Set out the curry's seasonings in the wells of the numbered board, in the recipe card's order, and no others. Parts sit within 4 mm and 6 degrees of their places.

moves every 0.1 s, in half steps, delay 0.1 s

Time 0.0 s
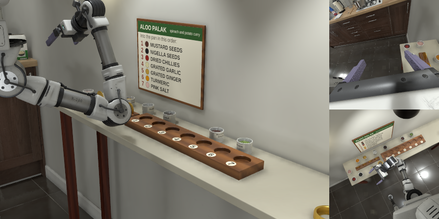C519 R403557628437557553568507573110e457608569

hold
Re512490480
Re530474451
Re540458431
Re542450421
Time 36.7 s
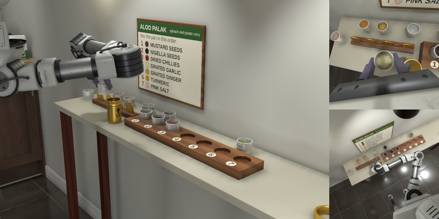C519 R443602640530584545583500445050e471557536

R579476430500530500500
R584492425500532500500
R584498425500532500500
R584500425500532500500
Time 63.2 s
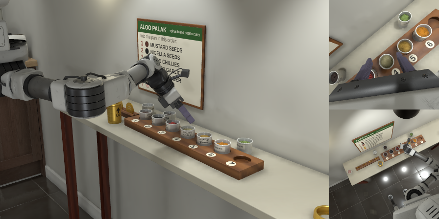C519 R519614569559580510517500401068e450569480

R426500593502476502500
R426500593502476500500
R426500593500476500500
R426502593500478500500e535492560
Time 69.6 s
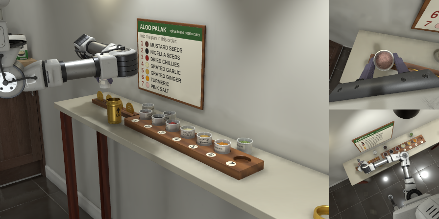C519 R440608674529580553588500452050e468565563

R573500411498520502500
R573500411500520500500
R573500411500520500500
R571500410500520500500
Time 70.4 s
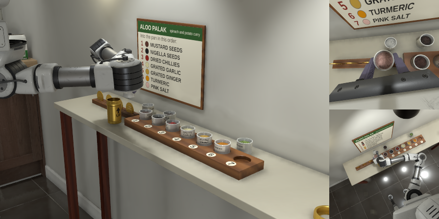C519 R470608635543580542569500428050e470566523

R571500410500520500500e480496406
R571500408500520500500
R571500410500520500500
R571500410500520500500
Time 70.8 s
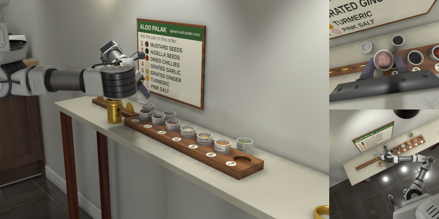C519 R483608618548580536560500420050e466566509

R571500410498520500500
R571500408498522500500
R571500408500522500500
R571500408500520500500
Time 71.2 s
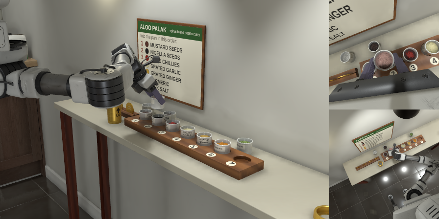C519 R497609599553580528547500412050e459567493

R571498410500520500500
R571498410500520500500
R569500410500520500500
R569500410498520498500
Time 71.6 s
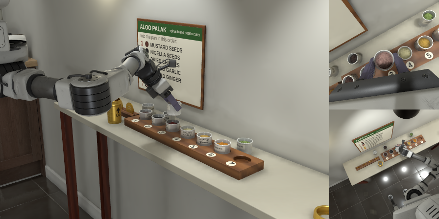C519 R513609577556580519532500405050e450569480

R569498410498520498500
R569498410500520500500e478498475
R569500408500522500500e482498480
R569500408500522500500e487498485
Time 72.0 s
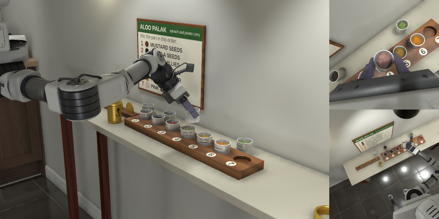C519 R526608560559580512520500402050e446569476

R569500410500520500500e488502487
R569498410500520500500e493500493
R569500408500520498500e498500498
R569502408498520498500
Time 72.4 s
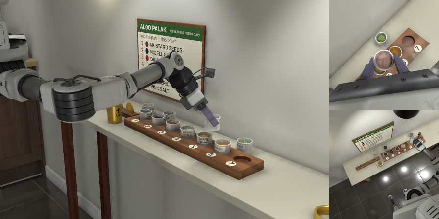C519 R540609540559580503505500400050e444569474

R564512415498520500500
R558528424500518500500
R544538444500512498500
R525542466500508498500
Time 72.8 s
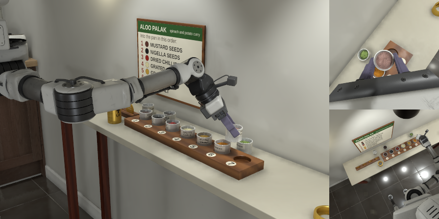C519 R553612522559580494490500400050e445570474

R509534487
R503516496
hold
R500500502
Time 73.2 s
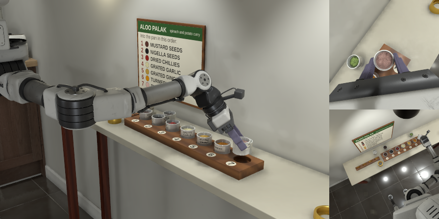C519 R557618517560580492487500401050e445574475

R500500502
hold
R500500500500500500504
R502508500
R506516501
R506524501
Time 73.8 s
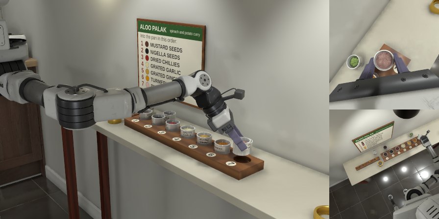C519 R557619517560580492487500401050e445574475

R504526499
R502524498
R502520500
R500518502
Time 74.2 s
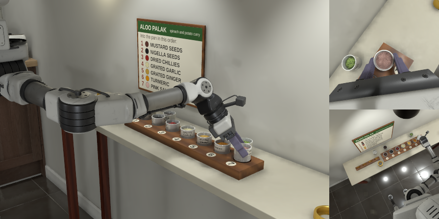C519 R558624517560580492487500401050e446577476

R500514500
hold
hold
hold
